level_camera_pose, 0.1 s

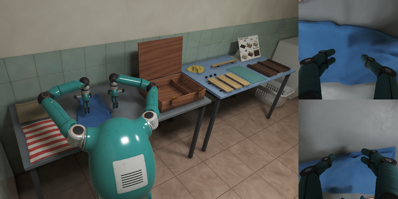R -199 1062 1497, 0 100 1, 32 1 -95, 63, tips 0 -41 146, 12 40 146, -12 40 147. L -401 1071 1421, -1 100 -1, -32 1 95, 64, tips 0 41 146, 12 -40 147, -12 -40 146. Base. Camera 1153, 4 55 83, 100 -8 0
R450765624500600501532501405063t500500500i500500500m500500500 L400768605499600499468501595064t500500500i500500500m500500500 B500500500

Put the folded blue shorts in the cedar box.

R450765624500600502532502405064t500499500i500501500m500501500 Li500499500m500499500 B505483555
